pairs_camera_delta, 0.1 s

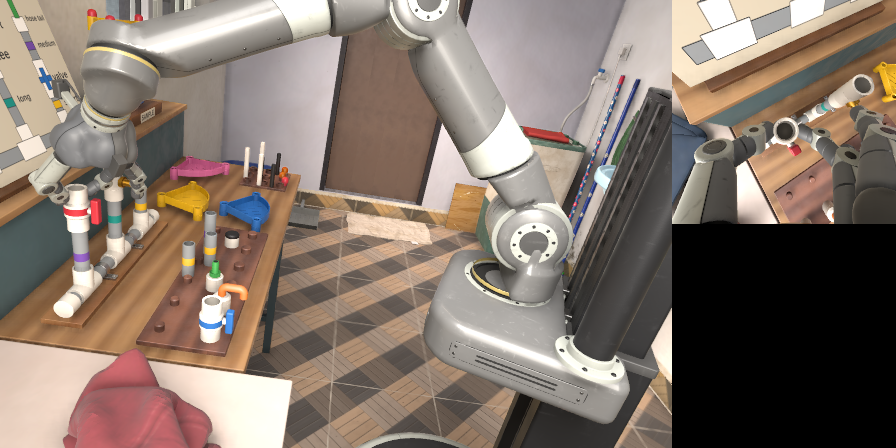R -420 -54 771, -56 53 63, 57 -30 76, 25, tips 0 -23 175, 30 95 176, 0 25 177, -30 95 176. Base. Camera 544, 15 -90 -42

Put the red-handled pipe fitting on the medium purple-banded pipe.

position x=-1 y=+4 z=+2 rotation rx=+0.0 ry=-0.1 rz=+0.1 grip=-15 thumb thumb_x=+0 thumb_y=+25 thumb_z=-11 index index_x=+0 index_y=+0 index_z=+0 middle middle_x=+0 middle_y=-40 middle_z=-20 ring ring_x=+0 ring_y=+0 ring_z=+0 | base forward=+0 left=+0 turn_left=+0.0
